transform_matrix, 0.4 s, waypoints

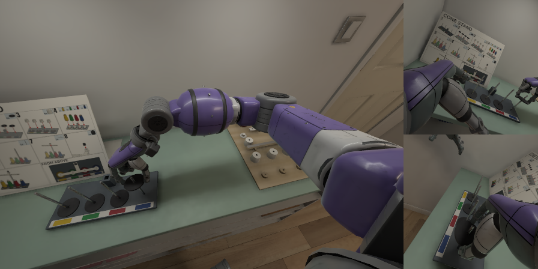R 418 49 114, -20 9 -98, 40 92 0, 34, tips 15 12 124, 15 79 126, 7 44 63, -10 42 56. L 337 394 176, 6 -86 -50, -100 -7 0, 96, tips 15 12 123, 21 -106 124, 4 -106 125, -13 -107 122. Base. Head -29 46. Camera 164 -39 490, 61 -34 -72, -48 -87 0
right matrix: -0.894 0.400 -0.203 0.418 0.390 0.917 0.089 0.049 0.222 0.000 -0.975 0.114; gripper: 0.034; thumb: 0.015 0.012 0.124; index: 0.015 0.079 0.126; middle: 0.007 0.044 0.063; ring: -0.010 0.042 0.056
left matrix: 0.036 -0.997 0.063 0.337 -0.498 -0.072 -0.864 0.394 0.867 0.000 -0.499 0.176; gripper: 0.096; thumb: 0.015 0.012 0.123; index: 0.021 -0.106 0.124; middle: 0.004 -0.106 0.125; ring: -0.013 -0.107 0.122
base: 0.000 0.000 0.000
head: -0.506 0.800

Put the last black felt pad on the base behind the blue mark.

right matrix: -0.866 0.403 -0.297 0.419 0.380 0.915 0.134 0.049 0.326 0.004 -0.945 0.051; gripper: 0.020; thumb: 0.016 0.024 0.123; index: 0.016 0.067 0.124; ring: -0.010 0.043 0.056
left matrix: 0.036 -0.997 0.063 0.336 -0.497 -0.072 -0.865 0.395 0.867 0.000 -0.499 0.176
head: -0.503 0.799
